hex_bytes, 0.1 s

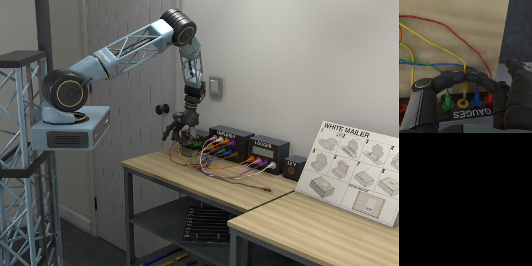R -77 704 2395, -22 98 -2, -69 -14 71, 0, tips 0 -12 158, 30 95 176, 0 8 161, -30 95 176. Base. Camera 757, 0 26 97, 100 -1 0

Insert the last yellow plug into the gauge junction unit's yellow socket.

7F37FA812800800800FFF8007E68138007F380780082D8278007E680E800800800
